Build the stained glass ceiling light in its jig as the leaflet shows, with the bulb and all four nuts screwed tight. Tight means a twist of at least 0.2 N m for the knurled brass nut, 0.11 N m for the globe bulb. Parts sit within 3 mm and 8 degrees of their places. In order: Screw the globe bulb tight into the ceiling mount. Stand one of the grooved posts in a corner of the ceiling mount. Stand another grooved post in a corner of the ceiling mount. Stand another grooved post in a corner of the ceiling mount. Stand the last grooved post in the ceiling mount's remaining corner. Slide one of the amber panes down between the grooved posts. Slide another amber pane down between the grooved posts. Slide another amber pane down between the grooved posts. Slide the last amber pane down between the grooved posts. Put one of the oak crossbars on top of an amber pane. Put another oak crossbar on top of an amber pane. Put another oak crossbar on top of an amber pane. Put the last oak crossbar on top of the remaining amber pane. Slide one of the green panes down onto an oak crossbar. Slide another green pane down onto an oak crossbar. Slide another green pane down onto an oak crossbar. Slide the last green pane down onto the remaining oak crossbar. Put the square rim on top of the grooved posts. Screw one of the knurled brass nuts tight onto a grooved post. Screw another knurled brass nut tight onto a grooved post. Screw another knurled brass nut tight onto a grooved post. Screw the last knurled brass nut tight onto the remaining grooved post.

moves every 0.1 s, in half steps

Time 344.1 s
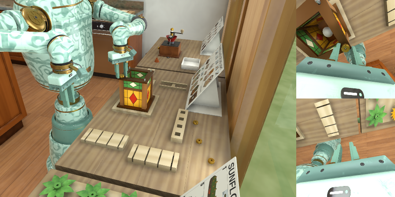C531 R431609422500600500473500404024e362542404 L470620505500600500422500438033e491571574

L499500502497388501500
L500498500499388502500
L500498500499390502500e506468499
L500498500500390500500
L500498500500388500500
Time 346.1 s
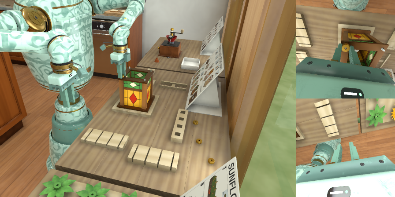C531 R431609422500600500473500404024e362542404 L470620506501600500542500591023e490535568

hold
L499500502500508500500
L499500502500548500500e507522507
L499500502500590500500
L499500502503608499500
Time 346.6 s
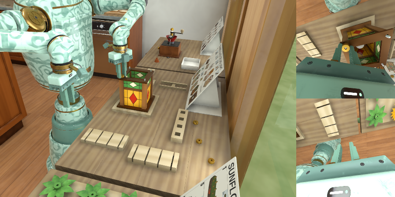C531 R431609422500600500473500404024e362542404 L470620506500600500571500570023e491539570

L499500502503610499500
L499500502501612498500
L499500502502612497500e506542509
L501500503502612497500
L502500501502612497500
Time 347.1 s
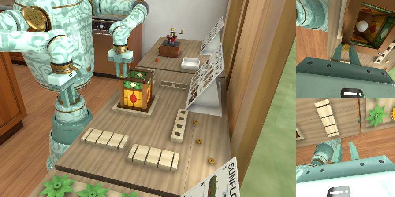C531 R431609422500600501473500404024e362542404 L470620505499600499596500471023e493550573

L502500501502610497500
L502500501502610497500
L502500501502612497500
L502500501501612498500e498540503
L502500501501610498500
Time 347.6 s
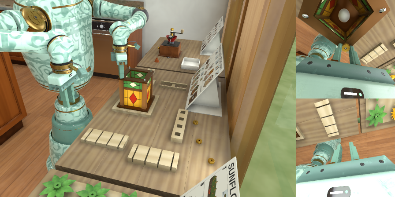C531 R431609422500600500473500404024e362542404 L470620506499600500509500400023e493560574

L503500499501610498500
L503500499501612498500
L503500499501612498500e493538500
L503500499501612498500
L501500498501606498500
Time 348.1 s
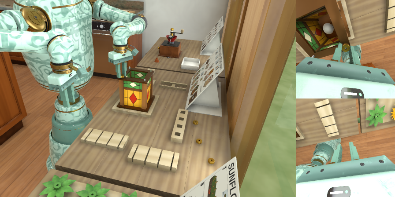C531 R431609422500600500473500404024e362542404 L470620506499600500419500442024e491569574

L501500498499568497500
L500500500498526499500
L499500502500508500500
hold
L499500502500502500517
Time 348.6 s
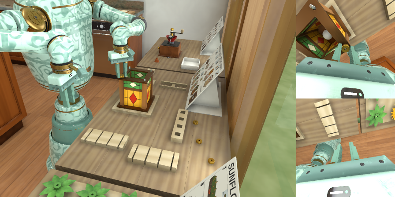C531 R431609422500600500473500404024e362542403 L470620505500600500409500458025e491572574

hold
hold
hold
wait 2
L499490502
L499476502
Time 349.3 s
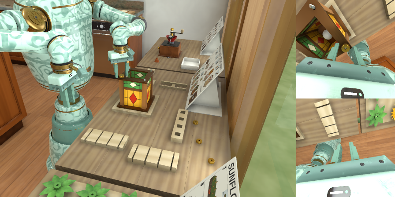C531 R431609422500600500473500404024e362542404 L470619506500600500409500459042e491571574

L500456500
L500446500
L497454501
L497470501
L500484500
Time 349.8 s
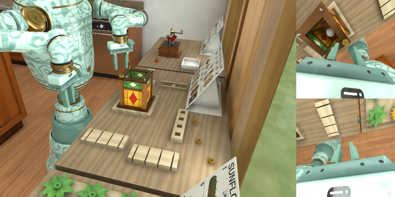C531 R431609422500600500473500404024e362542404 L470608506500600500409500459042e493562573

hold
hold
hold
B500499502
B500497509
B501494520
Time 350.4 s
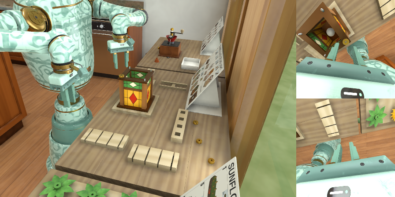C531 R433609422500600500474500403024e364542403 L471608506500600500409500458042e492561574

B501490531
L500500500 B502487540
B502485549
B502482558
B503480564
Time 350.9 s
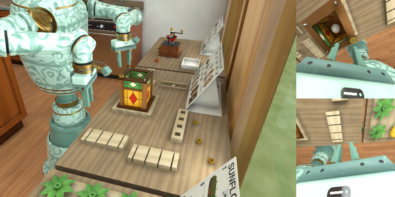C531 R451609424500600500490500400024e386542393 L474608513500600500418500443042e484561583

B504478570
B504477574
B504476577
B504475578
B504475578
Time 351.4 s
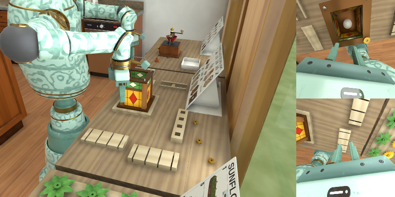C531 R480609433500600500519500402024e427542385 L478608525500600500437500422042e467561596

B504476576
B504477572
B503479567
B503481562
B503483554
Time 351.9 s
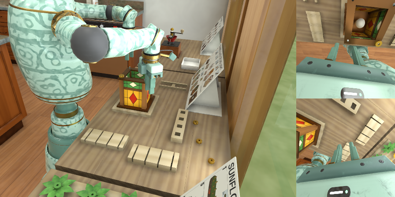C531 R505609449500600500545500410024e466542389 L478608537500600500460500408042e449561603

B502486546
B501489537
B501491527
B501494517
hold
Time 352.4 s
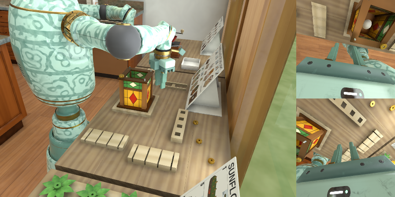C531 R515609459500600500556500417024e484542394 L477608543500600500472500404042e440561604

hold
hold
hold
hold
R508510496500510500500 L491498511500494500500
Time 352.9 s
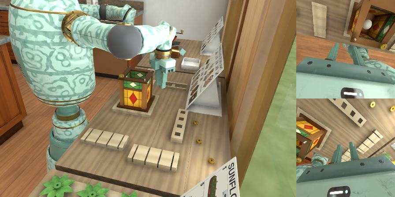C531 R515609459500600500556500417024e484542394 L477608543500600500472500404042e440561604

R519522489500524500505 L476498525500488500500
R539550478500536500500 L458498549500484500500
R556576467500544500508 L441498571500482500500
R567592461498548499500 L427498584500480500500
R574600458498550499505 L420500591499480502500
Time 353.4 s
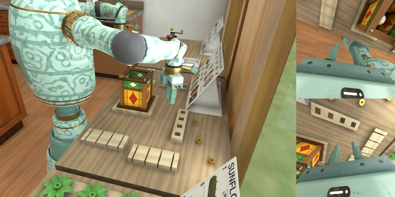C531 R525622454499600500528501404037e488548396 L466607556501600500485500401042e426559619

R575602456499550497500 L419500592501480503500e396502572
R572600457499550497500 L418500594502480501500
R563588463499546497500 L417500596502482501500
R549572473499540497500 L417500596501482503500
R530548484498528496500 L418502594501482503500
